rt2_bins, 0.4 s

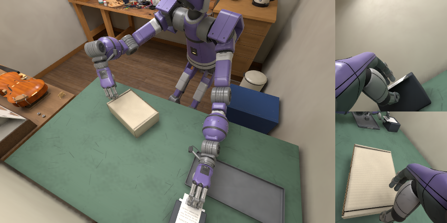R 610 -111 145, -16 -5 -99, 56 82 -14, 60, tips 15 9 125, 21 84 125, 4 84 125, -13 85 121. L 745 507 76, 77 26 -58, -55 -18 -82, 26, tips 15 -26 124, 21 -67 125, 4 -67 125, -12 -68 121. Base. Camera 870 491 747, -45 -39 -80, -66 75 0

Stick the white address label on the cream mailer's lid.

0 130 126 129 129 129 136 95 128 128 128 128 128 128 128 128 128 128 128 128 128 128 128 128 128 128 185 128 128 128 128 128 128 128 128 128 128 128 128 128 128 128
